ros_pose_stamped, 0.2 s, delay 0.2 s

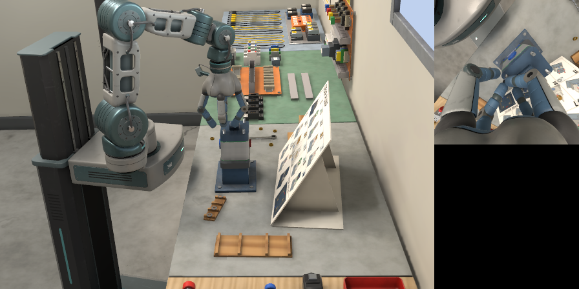R 321 71 1008, 1 0 -100, 98 21 1, 42, tips 0 -30 157, 9 0 151, 0 30 157, -9 0 151. Base. Camera 767 -1436 1713, -27 86 -44, 96 27 -5
pose: {position: {x: 0.3210, y: 0.0710, z: 1.0077}, orientation: {x: 0.629, y: 0.778, z: 0.001, w: 0.003}}
gripper: {position: 0.0418}
thumb: {thumb_x: 0.0000, thumb_y: -0.0303, thumb_z: 0.1573}
index: {index_x: 0.0090, index_y: 0.0000, index_z: 0.1513}
middle: {middle_x: 0.0000, middle_y: 0.0305, middle_z: 0.1573}
ring: {ring_x: -0.0094, ring_y: 0.0000, ring_z: 0.1513}
base: {forward: 0.0000, left: 0.0000, turn_left: 0.000}

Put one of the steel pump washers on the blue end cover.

pose: {position: {x: 0.3205, y: 0.0707, z: 1.0012}, orientation: {x: 0.628, y: 0.778, z: 0.002, w: 0.002}}
gripper: {position: 0.0415}
index: {index_x: -0.0059, index_y: 0.0000, index_z: 0.1405}
middle: {middle_x: 0.0000, middle_y: 0.0301, middle_z: 0.1571}
ring: {ring_x: 0.0055, ring_y: 0.0000, ring_z: 0.1406}
